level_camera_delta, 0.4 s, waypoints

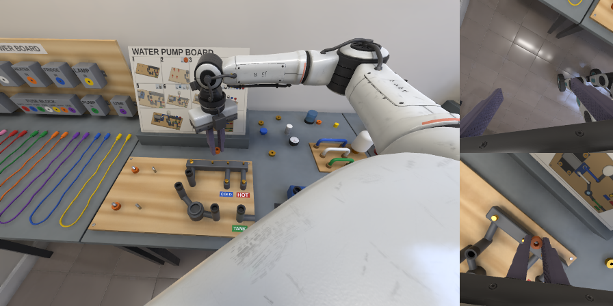R -44 417 378, 0 100 0, 87 0 49, 20. L -503 241 -105, 0 100 0, 83 0 56, 128. Base. Head -34 49. Camera 511, 0 76 65, 100 0 0

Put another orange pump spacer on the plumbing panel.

R502500500500500500480 L500500501500500500500 B514500536
